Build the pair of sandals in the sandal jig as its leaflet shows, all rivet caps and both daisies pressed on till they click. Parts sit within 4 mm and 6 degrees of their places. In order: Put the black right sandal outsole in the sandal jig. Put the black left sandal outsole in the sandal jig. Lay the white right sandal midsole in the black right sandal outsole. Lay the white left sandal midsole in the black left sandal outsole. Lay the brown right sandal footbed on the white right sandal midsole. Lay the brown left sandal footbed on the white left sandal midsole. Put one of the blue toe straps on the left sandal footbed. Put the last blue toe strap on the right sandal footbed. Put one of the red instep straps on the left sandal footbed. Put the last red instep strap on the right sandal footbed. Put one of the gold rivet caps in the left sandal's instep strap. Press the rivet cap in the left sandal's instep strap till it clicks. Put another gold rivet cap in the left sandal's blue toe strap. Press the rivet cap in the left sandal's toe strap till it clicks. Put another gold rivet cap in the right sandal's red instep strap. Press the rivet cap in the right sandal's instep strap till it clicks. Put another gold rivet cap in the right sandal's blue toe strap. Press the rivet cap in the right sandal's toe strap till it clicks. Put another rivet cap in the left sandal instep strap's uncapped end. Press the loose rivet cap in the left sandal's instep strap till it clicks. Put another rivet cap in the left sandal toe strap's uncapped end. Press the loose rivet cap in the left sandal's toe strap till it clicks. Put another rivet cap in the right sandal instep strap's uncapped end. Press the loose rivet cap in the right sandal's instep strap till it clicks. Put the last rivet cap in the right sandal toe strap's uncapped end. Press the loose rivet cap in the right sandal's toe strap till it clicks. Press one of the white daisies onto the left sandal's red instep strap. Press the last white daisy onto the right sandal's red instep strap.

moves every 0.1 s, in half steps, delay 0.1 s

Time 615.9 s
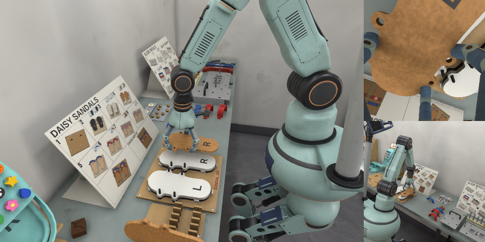C533 R501628410500600499478499403092t500429646i537525646m461525647e551494415

R490524465
R495518488
R500506497
hold
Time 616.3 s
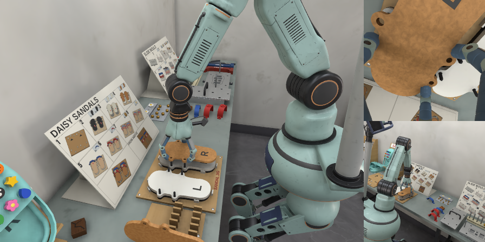C533 R499631403500600499477500403092t500430646i537525646m461525647e547497411

hold
hold
R500504503
R500508503
R500510503502500501500
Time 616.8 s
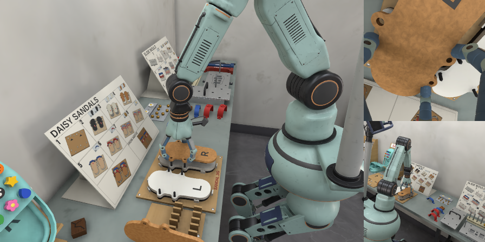C533 R499632403500600499477499403092t500430646i537525646m461525647e547497411

R500510503
R502512501
R500512500
R500512500
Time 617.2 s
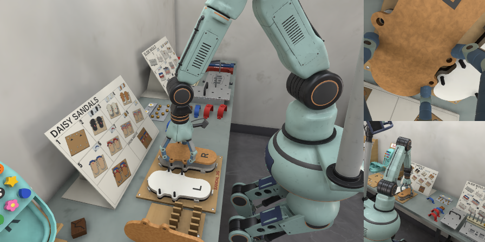C533 R499634404500600500477500403092t500430646i537525646m461525647e545498411

R500510500
R500512500
R500512500
R500512500
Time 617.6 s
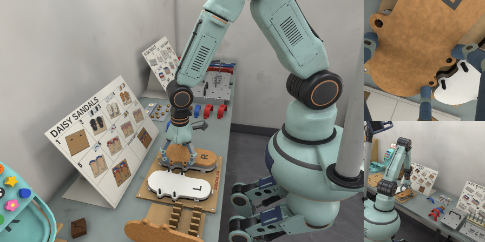C533 R499636404500600500477500403092t500429646i537525646m460526647e544499411

R500512500
R500510500
hold
hold
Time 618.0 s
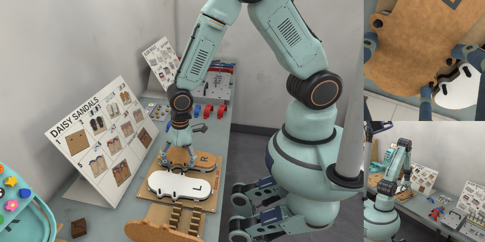C533 R499639404500600500477500403092t500429646i537525646m460526647e542501411

hold
Rt500503502i505503500m495503500
hold
Ri505503500m495503500
Ri505503500m495502500
Rt500502501i505503500
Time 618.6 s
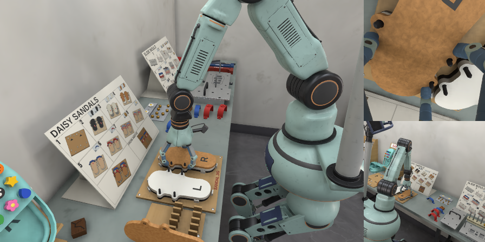C533 R499639404500600500477500403098t500429648i541527646m457528647e542501411

Rt500501501i505502500m498501500
Rt500500501
Rt500499500
Rt500496499
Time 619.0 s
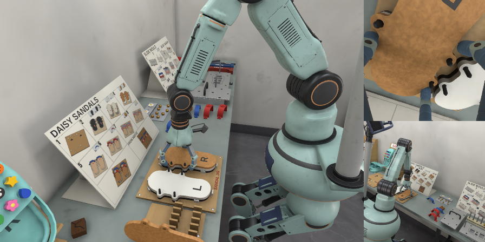C533 R499639404500600500477500403105t500428648i546530646m454530647e542501411

Rt500494498
Rt500494498
Rt500497499i501499500m499499500
R500496500t500494499
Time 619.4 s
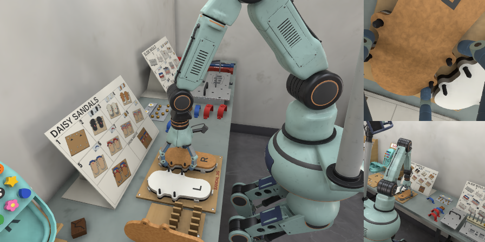C533 R499639403500600500477500403109t500422646i547530646m454530647e542501411

R500478497m498499500
R499458489t500495499i501499500
R494450458495500503500t500494499
R487452426489500504500t500494498
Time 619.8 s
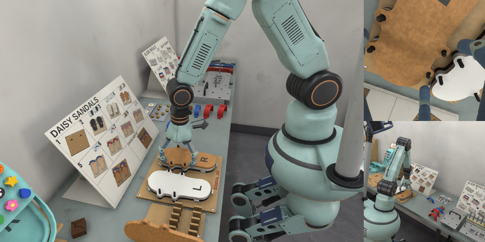C533 R499633401499600499477499403114t500416645i548529646m452528647e545498410

R486456409488500505500t500495498
R486462403488500505500
R485462400485500505500t500499500
R484464399485500505500
